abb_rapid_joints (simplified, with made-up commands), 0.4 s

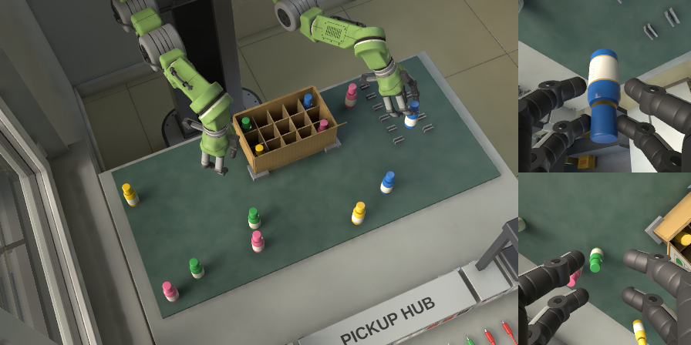R joints -7 15 67 35 108 161 -17, 583 -133 307, 0 -1 -100, -69 73 0, 31, tips 19 -23 146, 18 23 147, -18 23 147, -18 -23 147. L joints 16 4 37 78 130 109 81, 596 410 229, 38 38 -84, -70 71 0, 30, tips 18 23 146, 18 -23 146, -18 -18 147, -18 17 147. Torso joints 815. Base. Camera 1333 -285 1647, -45 15 -88, 39 92 -4
T_ROB_R: MoveAbsJ [-7.4,15.5,66.7,35.1,108.4,160.7,-17.4], v10, fine, tool0;
T_ROB_R: g_MoveTo 30.8;
T_ROB_R: Set_thumb [18.7,-23.4,146.5];
T_ROB_R: Set_index [18.4,23.4,146.6];
T_ROB_R: Set_middle [-18.4,22.8,146.9];
T_ROB_R: Set_ring [-18.4,-22.6,146.8];
T_ROB_L: MoveAbsJ [15.6,3.7,36.7,78.1,130.0,108.6,80.6], v10, fine, tool0;
T_ROB_L: g_MoveTo 30.3;
T_ROB_L: Set_thumb [18.5,23.3,146.1];
T_ROB_L: Set_index [18.4,-23.0,146.1];
T_ROB_L: Set_middle [-18.4,-17.5,147.1];
T_ROB_L: Set_ring [-18.4,17.3,147.4];
Set_torso [814.7];
Set_base [0.0,0.0,0.0];

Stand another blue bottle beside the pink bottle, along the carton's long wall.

T_ROB_R: MoveAbsJ [-7.4,15.5,66.6,35.3,108.5,160.7,-17.3], v10, fine, tool0;
T_ROB_R: g_MoveTo 31.1;
T_ROB_R: Set_thumb [18.7,-23.5,146.4];
T_ROB_R: Set_index [18.4,23.4,145.9];
T_ROB_R: Set_middle [-18.4,22.4,146.8];
T_ROB_R: Set_ring [-18.4,-22.0,147.0];
T_ROB_L: MoveAbsJ [5.8,-8.3,46.7,89.0,116.3,123.5,77.9], v300, fine, tool0;
T_ROB_L: g_MoveTo 30.0;
T_ROB_L: Set_index [18.4,-22.2,146.0];
T_ROB_L: Set_middle [-18.4,-5.5,143.1];
T_ROB_L: Set_ring [-18.4,4.8,143.3];
